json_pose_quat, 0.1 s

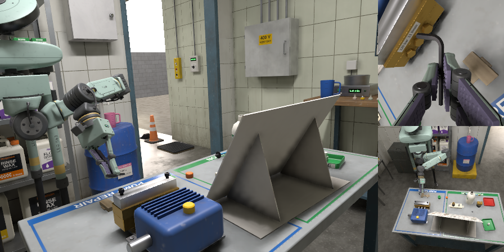R 686 10 105, 59 -8 -80, -74 -45 -50, 5. Base. Camera 1292 -413 361, -60 77 -20, 80 60 -6
{"arm": {"position": [0.686, 0.010, 0.105], "rotation": [0.131, -0.802, 0.508, -0.284], "gripper": 0.005}, "base": [0.000, 0.000, 0.000]}

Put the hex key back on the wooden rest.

{"arm": {"position": [0.672, 0.022, 0.083], "rotation": [0.152, -0.715, 0.636, -0.248], "gripper": 0.000}}
